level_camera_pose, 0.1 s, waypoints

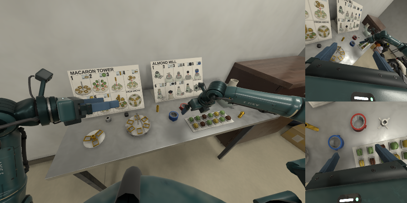R 230 413 421, -10 91 39, 96 -1 27, 110. L -154 217 261, 70 34 63, 71 -37 -59, 110. Base. Camera 505, 0 63 77, 100 0 0
R558603355490591539596499527110 L461554315570534563571463441110 B500500500

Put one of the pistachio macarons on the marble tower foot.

R558603355489591539596499528070
